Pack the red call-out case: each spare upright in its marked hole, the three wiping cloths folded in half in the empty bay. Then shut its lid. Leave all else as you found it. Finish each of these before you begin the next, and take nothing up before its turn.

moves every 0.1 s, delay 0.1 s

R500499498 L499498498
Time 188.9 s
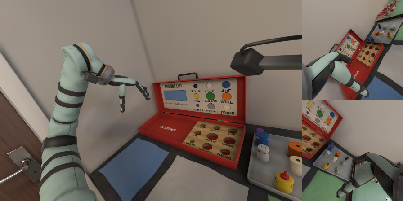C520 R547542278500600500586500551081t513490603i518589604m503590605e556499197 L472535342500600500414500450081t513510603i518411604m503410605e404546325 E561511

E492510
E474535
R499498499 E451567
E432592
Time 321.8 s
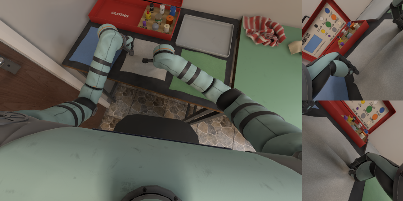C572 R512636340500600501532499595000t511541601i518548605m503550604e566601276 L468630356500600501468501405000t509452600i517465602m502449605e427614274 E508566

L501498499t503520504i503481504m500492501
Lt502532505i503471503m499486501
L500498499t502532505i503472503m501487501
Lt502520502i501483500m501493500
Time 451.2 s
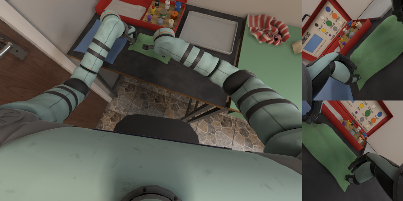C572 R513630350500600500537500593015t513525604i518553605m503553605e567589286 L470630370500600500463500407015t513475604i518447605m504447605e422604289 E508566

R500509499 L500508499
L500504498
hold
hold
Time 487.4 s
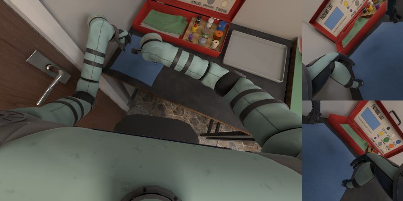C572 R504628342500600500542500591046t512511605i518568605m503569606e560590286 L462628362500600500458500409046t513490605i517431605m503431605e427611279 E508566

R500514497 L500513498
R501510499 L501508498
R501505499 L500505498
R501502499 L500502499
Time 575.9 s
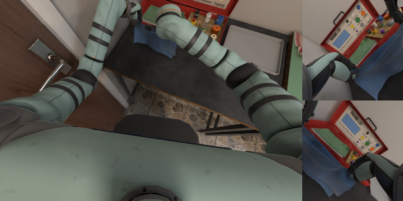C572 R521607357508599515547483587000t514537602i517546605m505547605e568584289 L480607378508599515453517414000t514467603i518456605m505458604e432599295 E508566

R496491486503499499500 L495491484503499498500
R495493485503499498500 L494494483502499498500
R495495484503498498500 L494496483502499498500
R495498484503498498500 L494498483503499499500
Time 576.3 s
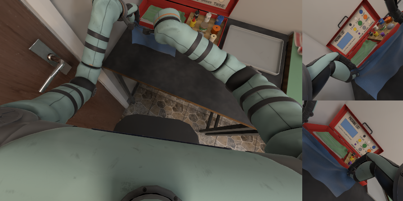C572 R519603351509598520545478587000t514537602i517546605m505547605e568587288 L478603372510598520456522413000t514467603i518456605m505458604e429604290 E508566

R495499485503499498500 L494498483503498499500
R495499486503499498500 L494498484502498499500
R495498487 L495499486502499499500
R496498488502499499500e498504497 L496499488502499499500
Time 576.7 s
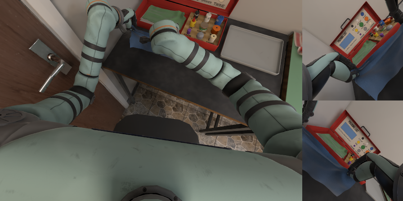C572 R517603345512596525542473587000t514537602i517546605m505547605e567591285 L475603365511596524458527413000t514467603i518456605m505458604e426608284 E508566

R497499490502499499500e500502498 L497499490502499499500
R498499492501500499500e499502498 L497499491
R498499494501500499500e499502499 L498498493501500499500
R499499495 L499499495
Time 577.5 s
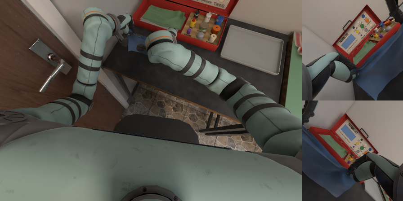C572 R515603340513595528540469586000t514537602i517546605m505547605e565594283 L473603359513595528460531414000t514467603i518456605m505458604e424611278 E508566

hold
hold
hold
hold
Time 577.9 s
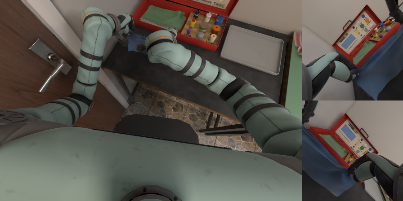C572 R515603340513595528540469586000t514537602i517546605m505547605e565594283 L473603359513595528460531414000t514467603i518456605m505458604e424611278 E508566

hold
hold
hold
hold
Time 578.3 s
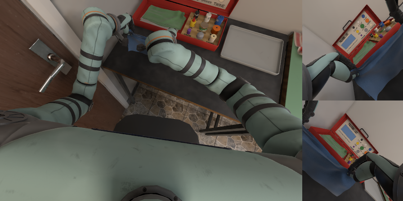C572 R515603340513595528540469586000t514537602i517546605m505547605e565594283 L473603360513595528460531414000t514467603i518456605m505458604e424611278 E508566

B504500500
B515498500
B529497500
B541496500
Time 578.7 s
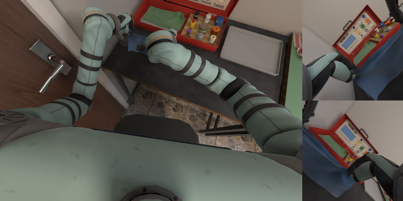C572 R515603341513595528540469586000t514537602i517546605m505547605e566594285 L473603360513595528460531414000t514467603i518456605m505458604e425611281 E508566

B549495500
B553495500
B552495500
B546495500
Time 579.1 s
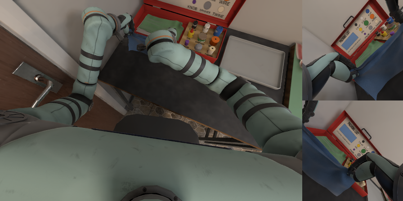C573 R515604341513595527540470586000t514537602i517546605m505547605e565594282 L473604360513595527460530414000t514467603i518456605m505458604e424611278 E508566

B537496500
B524498500
B510500500
hold
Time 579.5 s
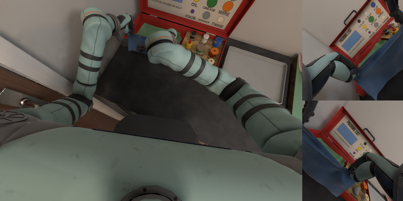C573 R514604339513595527540470586000t514537602i517546605m505547605e564594280 L473603358513595527460530414000t514467603i518456605m505458604e423611276 E508566

hold
R500498499
hold
hold
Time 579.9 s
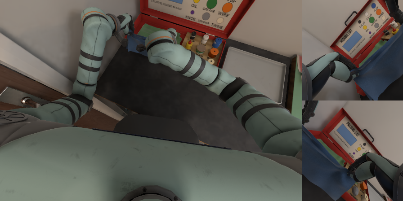C572 R515603340513595528540469586000t514537602i517546605m505547605e565594284 L473603360513595528460531414000t514467603i518456605m505458604e424611279 E508566

hold
hold
hold
hold
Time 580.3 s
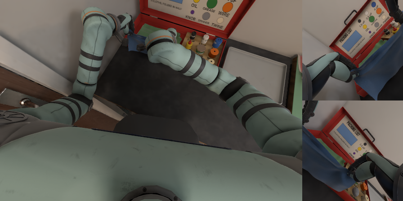C572 R515603340513595528540469586000t514537602i517546605m505547605e565594282 L473603359513595528460531414000t514467603i518456605m505458604e424611278 E508566

hold
hold
R500500500 L500500500
R500501501 L500501501
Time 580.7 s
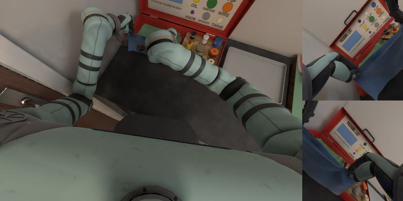C572 R515603340513595528540469586000t514537602i517546605m505547605e565594283 L473603360513595528460531414000t514467603i518456605m505458604e424611278 E508566

R500503502 L500503502
R500505503 L499505504
R499507506 L499507506
R500508508 L501507508
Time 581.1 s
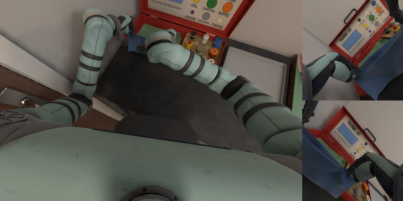C572 R514605342513595528540469586000t514537602i517546605m505547605e566593283 L472605361513595528460531414000t514467603i518456605m505458604e423611278 E508566

R502507511499500501500 L502507511499500501500
R503506513498500502500 L503507513498500501500
R505505515498500501500e506486509 L505506515498500501500
R507505516498500501500 L507504516498500501500
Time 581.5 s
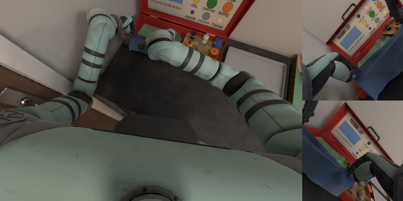C572 R515609347512596526541471587000t514537602i517546605m505547605e567590286 L473609366512596526460529413000t514467603i518456605m505458604e424610281 E508566

R507504516497499502500 L507504516498500501500
R507504516497499502500 L507505516498500501500
R508506515498500501500 L507505515498500501500
R508507515498500501500 L507506515498500502500
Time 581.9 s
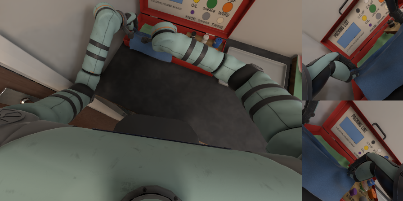C572 R517612355511597522541476588000t514537602i517546605m505547605e569584289 L476613374511597522459525412000t514467603i518456605m505458604e427606287 E508566

R508507515498500502500 L507507515498499502500
R508507515498500502500 L508507515498499501500
R508507515498500501500e500490505 L508508514498500501500
R507508514498500501500 L508508514498500501500
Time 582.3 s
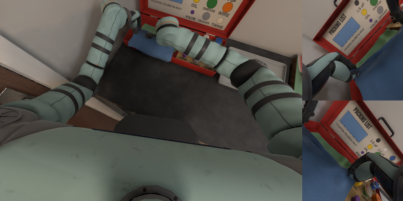C572 R521617362509598518542480589000t514537602i517546605m505547605e569581290 L479617381508598518459520411000t514467603i518456605m505458604e431602292 E508566

R507509514498500502500 L507508514498500501500
R507509514498499502500 L507508514498500501500
R508508514498499501500 L507508514498500501500
R508508513498500501500 L507508513498500501500
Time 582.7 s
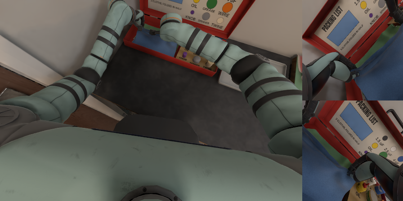C572 R524621369507599514542484590000t514537602i517546605m505547605e569578292 L482621388507599514458516410000t514467603i518456605m505458604e436597297 E508566

R506507513 L507507513
R506506512 L506506513
R506506510 L506505511
R505505510 L505504509
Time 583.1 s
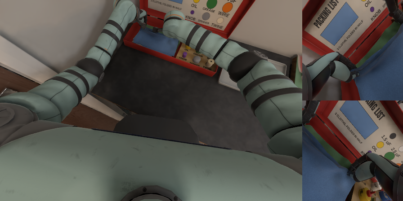C572 R527626375506599512542486590000t514537602i517546605m505547605e566577293 L485626394506599512458514410000t514467603i518456605m505458604e440591302 E508566

R504503508 L504503508
R504502506 L504502506
R503501504 L503501504
R502500502 L501500502
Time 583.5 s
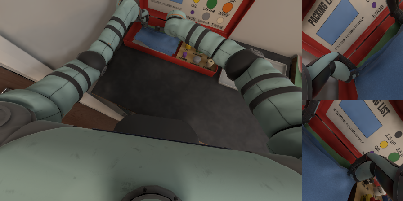C572 R529628379506599512542486590000t514537602i517546605m505547605e563576294 L487628399506599512458514410000t514467603i518456605m505458604e444587306 E508566

hold
hold
hold
Ri499480490 Lt503471485
R501498499t502515492i500488494m499496497 L501498499t501481491i499512494m499501498
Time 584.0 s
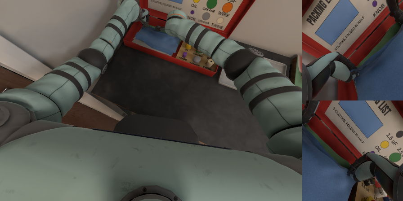C572 R529629380506599513542486590000t514537602i517546605m505547605e562576294 L488629400506599512458514410000t514467603i518456605m505458604e445585306 E508566

Rt500494500i500505499m499509499 Lt499502499i500494499m499487501
Rt499479502i500517500m499516500 Lt498517501i499481500m499483501
R500498499t499475503i499518501m499517501 Lt498521501i499480500m500479501
Rt499481502m499510501 Lt499518501i499485500
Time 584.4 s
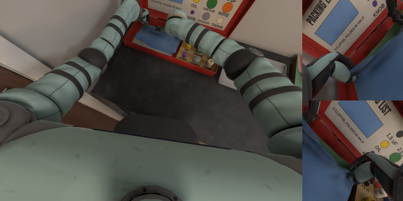C572 R529629381506599513542486590019t513526604i518556605m504558605e562576294 L488629400506599512458514410018t513475604i518444605m503445605e445585307 E508566

Rt499492500i500505500m500504500 Lt500508500i500494500m500494500
Lt500502500i500499500
hold
hold
hold
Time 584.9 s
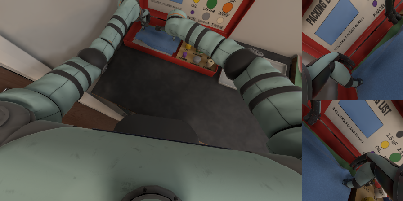C572 R529629381506599513542486590039t512513604i518565605m504565605e562575294 L488629400506599512458514410039t513486604i518435605m503436605e445585307 E508566

R501498499 L500498499
R501498500t500501500 L501498500
R501498501 L502498501
R501498502 L501497501
R502498502 L501497501
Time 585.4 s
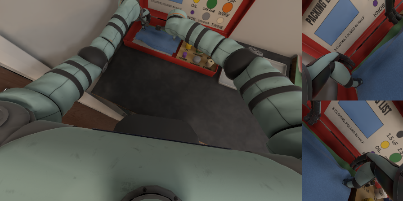C572 R530629381506599513542486590038t512514604i518565605m504565605e562575295 L488629401506599512458514410039t513486604i518435605m503436605e446584307 E508566

R502498501 L501498501
R502498501 L501498500
R502497501 L501497500
R501497501 L501497501
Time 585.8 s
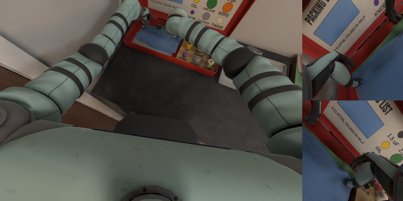C572 R530629383506599513542486590038t512514604i518565605m504565605e561575295 L489629402506599512458514410039t513486604i518435605m503436605e447582308 E508566

R501498501 L501498500
L501498499
R501498499
hold
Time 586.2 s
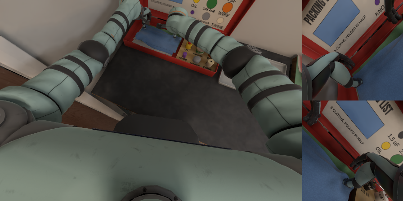C572 R531628384506599513542486590038t512514604i518565605m504565605e560574295 L489629403506599512458514410039t513486604i518435605m503436605e449580309 E508566

L500497498
hold
hold
hold
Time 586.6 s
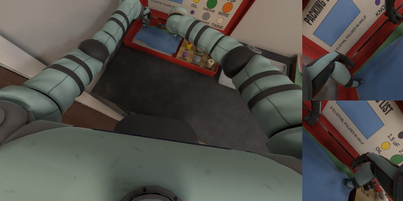C572 R531628384506599513542486590038t512514604i518565605m504565605e560574295 L489629403506599512458514410039t513486604i518435605m503436605e449579309 E508566

hold
hold
L499498497
hold
L500498497
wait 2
R501494499 L500493498
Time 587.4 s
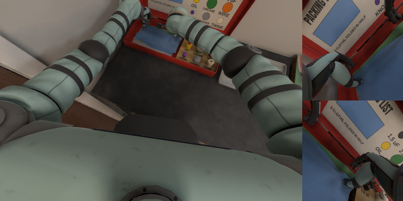C572 R531628384506599513542486590038t512514604i518565605m504565605e560574295 L489629403506599512458514410039t513486604i518435605m503436605e449580309 E508566

R501490499 L500489498
R501484498 L500484497
R501479496e507492503 L500478496
R500476493e510491503 L499475494
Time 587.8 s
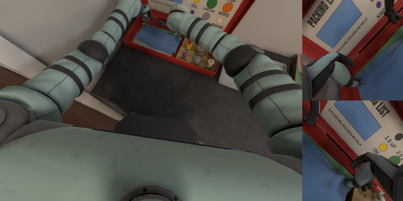C572 R531625384506599513542486590038t512514604i518565605m504565605e561573296 L489625403506599512458514410039t513486604i518435605m503436605e448580309 E508566

R500474490 L498475491
R500476486 L496477487
R499479483 L495478485
R498482480 L494481482
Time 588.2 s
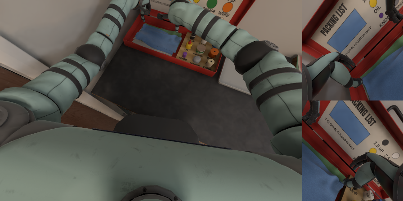C573 R531614380506599513542486590038t512514604i518565605m504565605e568570296 L488615400506599513458514410039t513486604i518435605m503436605e444584307 E508566

R498484478 L493484480
R498487478 L493486480
R498489481 L493489482
R498492485 L495492486
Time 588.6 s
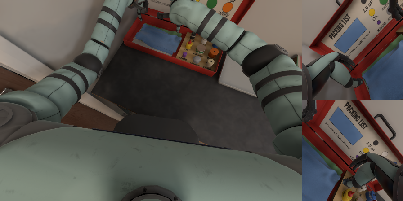C572 R530608371506599513542486590038t512514604i518565605m504565605e574572294 L485608392506599513459514410039t513486604i518435605m503436605e439590304 E508566

R499494490 L497494491
R500496495 L499496495
hold
hold
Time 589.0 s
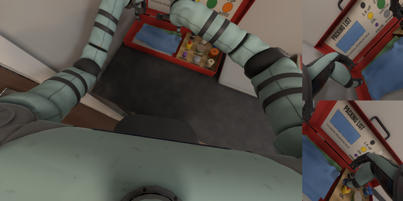C572 R530605367506599513542486590038t512514604i518565605m504565605e575573293 L484605388506599513458514410039t513486604i518435605m503436605e438592302 E508566

hold
hold
L500498499
L500499500
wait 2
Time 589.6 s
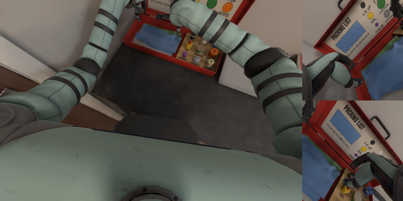C572 R529605367506599513542486590038t512514604i518565605m504565605e575573293 L484606388506599512458514410039t513486604i518435605m503436605e438592302 E508566

hold
R500496499i500499500m500499500 L500498497
R500493500501500500500t501508499i500495499m500498499 L499498496
R501490501502500499500t500502500i500498500m500498500e500493503 L498497494
R502487502502500499500t500505500i500497500m500498500 L498497492500500501500
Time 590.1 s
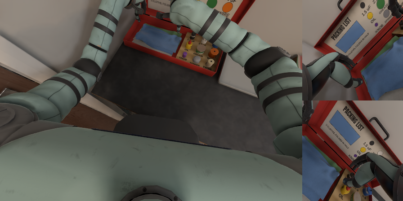C572 R530604368506599514542485590033t513518604i518562605m504564604e575573293 L483606387506599512458514410039t513486604i518435605m503436605e438592302 E508566

R502483503502500499500t501515496i499490498m500494499 L497497490499500501500
R502480504503500499500t500501500i500499500m500500501 L496497489
R502477504504500498500t500495501m500500501 L495497487
R502475505504500498500 L496497485499500500500
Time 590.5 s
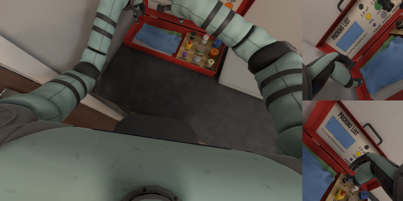C572 R531597370508598517541481589023t513524603i517558604m504561605e576569294 L482605383505599512458513410039t513486604i518435605m503436605e436595300 E508566

R502473506504500498500 L495497484
R503471507505500498500 L494497484499500501500
R503471507505500498500e500484505 L494497484498500501500
R503471506505500498500 L495496483
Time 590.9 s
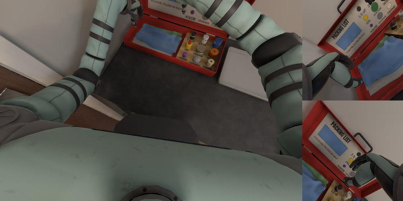C572 R532585373511596524541474587031t513518604i518561605m504561605e575564296 L479604377505599511458512410039t513486604i518435605m503436605e434598296 E508566

R503470506505500498500 L494497483499500501500
R503470507504500498500 L494497483499500501500
R503470507504500498500 L494497483498500500500
R503470507505500498500 L495496483498500500500
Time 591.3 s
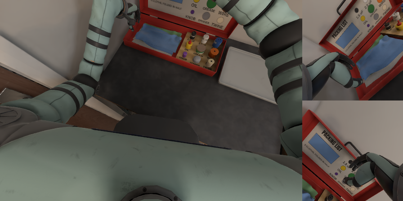C573 R533572377514594530540467586031t513518604i518561605m504561605e575557298 L476603369504600509458510410039t513486604i518435605m503436605e433602293 E508566

R503471507505500498500 L495496483
R504471508505500498500 L494497483499500501500
R505473512505500498500e496482503 L494497483498500501500
R508477516505500497500e496482502 L494496483
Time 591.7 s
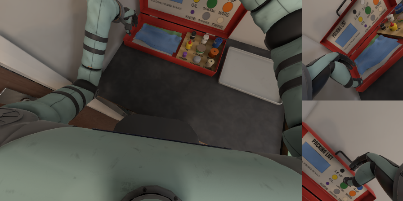C572 R535559382517592537539460583031t513518604i518561605m504561605e574551299 L474602362503600507458508409039t513486604i518435605m503436605e431604289 E508566

R510485520505500497500e495487502 L494497483499500501500
R511493523505500498500e494491502 L495497483
R512500524505500499500 L495497483498500500500
R512504524504500499500 L495496484
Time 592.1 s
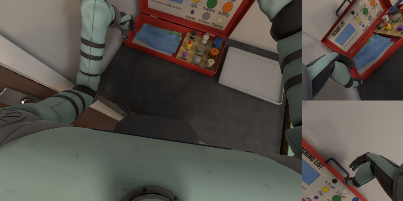C572 R539554392520588543537453580031t513518604i518561605m504561605e572545301 L471602355503600506458507409039t513486604i518435605m503436605e430607286 E508566

R511509521 L495497484
R509512518 L495497485
R507513514 L496497487
R506514511501499500500 L496497488
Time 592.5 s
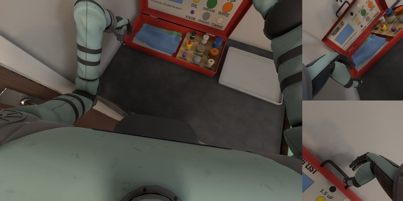C572 R544559402521587544537451579031t513518604i518561605m504561605e567544301 L469601348503600505458506409039t513486604i518435605m503436605e429609282 E508566

R505513508 L497498490
R504511505501500500500 L498498492
R503507503 L499497494
R502504501 L499498495500500501500
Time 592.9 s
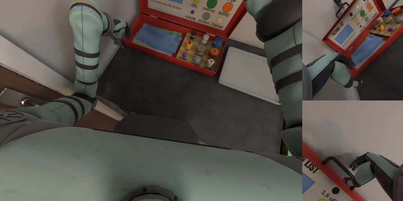C572 R546565406521587545537450579031t513518604i518561605m504561605e564546302 L467601345503600505458506409039t513486604i518435605m503436605e428611280 E508566

hold
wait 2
Rt500503500i500498500m500497500
Rt500505500i500496500m500495500
Rm500495500
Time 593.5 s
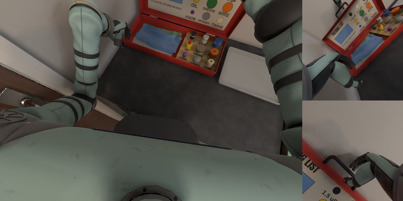C572 R546566406521587545537450578030t513518604i518560605m504561605e564546302 L467601344502600505458505409039t513486604i518435605m503436605e428611280 E508566

Rt500504500i500496500m500495500
Rt500504500i500496500m500495500
Ri500496500m500494500
Rt500504500i500496500m500494500
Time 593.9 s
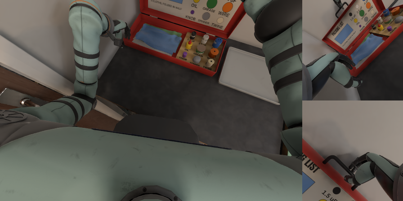C572 R546566406521587545537450578018t513524604i518555605m504554606e564546302 L467601344502600505458505409039t513486604i518435605m503436605e428611280 E508566

Rt500504500i500496500m500494500
Rt499504500i500496500m500494499
Rt499504500i500496500m500498499
Rt500501500i500496500m500500499
